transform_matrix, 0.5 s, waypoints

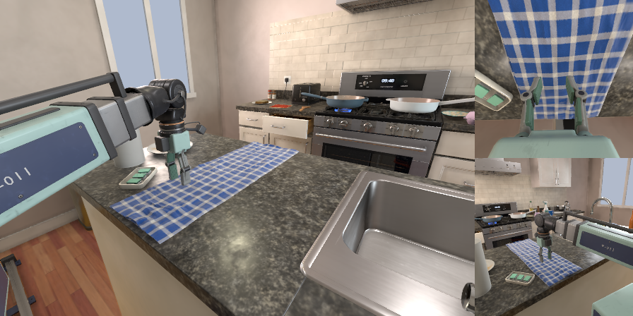R 524 224 958, 0 0 -100, 16 -99 0, 44. Base. Camera 283 -311 1232, 61 70 -37, 75 -66 -3
matrix: 0.987 0.163 -0.004 0.524 0.163 -0.987 -0.001 0.224 -0.004 0.001 -1.000 0.958; gripper: 0.044
base: 0.000 0.000 0.000

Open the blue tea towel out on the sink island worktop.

matrix: 0.987 0.163 -0.004 0.661 0.163 -0.987 -0.001 0.320 -0.004 0.000 -1.000 0.964
